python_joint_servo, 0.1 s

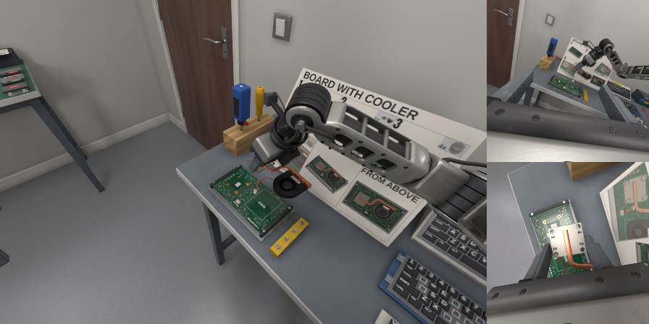R joints 49 38 -51 114 -129 90 32, 473 -127 138, 37 19 -91, 44 -90 -1, 55. L joints -20 14 53 136 -67 85 -39, 291 266 269, 61 -79 -7, -77 -62 18, 110. Torso joints 482. Base. Head -10 45. Camera 120 -14 505, 70 -12 -71, -17 -98 0
right.servo_j([0.856, 0.658, -0.888, 1.983, -2.256, 1.570, 0.552])
right.gripper.move(0.055)
left.servo_j([-0.352, 0.251, 0.926, 2.376, -1.168, 1.480, -0.677])
left.gripper.move(0.110)
torso.move(0.482)
base.move(0.000, 0.000, 0.000)
head.move(-0.174, 0.786)

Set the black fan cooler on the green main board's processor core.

right.servo_j([0.858, 0.560, -0.952, 1.843, -2.306, 1.467, 0.445])
right.gripper.move(0.045)
left.servo_j([-0.352, 0.251, 0.926, 2.375, -1.166, 1.480, -0.678])
head.move(-0.176, 0.786)
